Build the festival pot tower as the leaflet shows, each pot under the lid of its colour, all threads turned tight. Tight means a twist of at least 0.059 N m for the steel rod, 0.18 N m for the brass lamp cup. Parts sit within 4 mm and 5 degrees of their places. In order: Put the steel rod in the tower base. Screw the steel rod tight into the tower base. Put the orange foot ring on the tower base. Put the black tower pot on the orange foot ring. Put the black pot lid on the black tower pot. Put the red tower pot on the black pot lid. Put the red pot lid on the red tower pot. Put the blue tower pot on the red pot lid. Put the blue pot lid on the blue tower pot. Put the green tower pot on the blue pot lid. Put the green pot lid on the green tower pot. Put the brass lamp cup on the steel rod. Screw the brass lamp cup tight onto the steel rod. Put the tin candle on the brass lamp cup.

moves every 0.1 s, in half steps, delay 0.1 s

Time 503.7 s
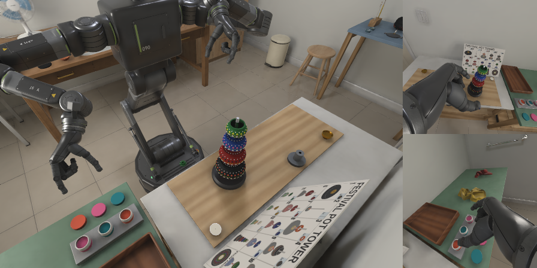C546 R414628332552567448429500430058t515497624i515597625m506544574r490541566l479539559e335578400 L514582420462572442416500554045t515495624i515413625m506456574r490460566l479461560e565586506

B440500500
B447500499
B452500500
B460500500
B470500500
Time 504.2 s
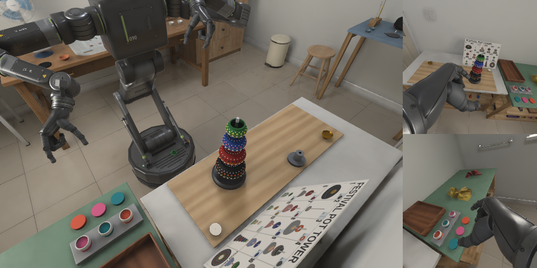C546 R395628357552567447429500430058t515497624i515597625m506544574r490541566l479539559e317578424 L495582444462572441416500554045t515495624i515413625m506456574r490460566l479461560e547586529

B480500499
B490500500
hold
hold
hold
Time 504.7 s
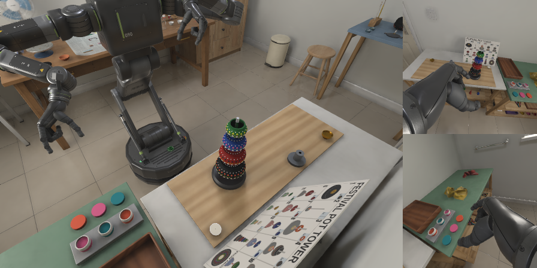C546 R389628364552567447429500430058t515497624i515597625m506544574r490541566l479539559e311579431 L490582452462572441416500554045t515495624i515413625m506456574r490460566l479461560e541586537

hold
hold
hold
hold
hold
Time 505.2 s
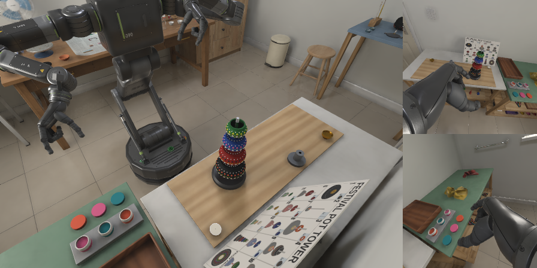C546 R389628364552567447429500430058t515497624i515597625m506544574r490541566l479539559e311578431 L490582452462572441416500554045t515495624i515413625m506456574r490460566l479461560e541586537

hold
R501500501 L501502501
R501508501e500510500 L501508501e498518493
R501518501e500520500 L501518501e498534487
R501528501e500532500 L501530501e498548484
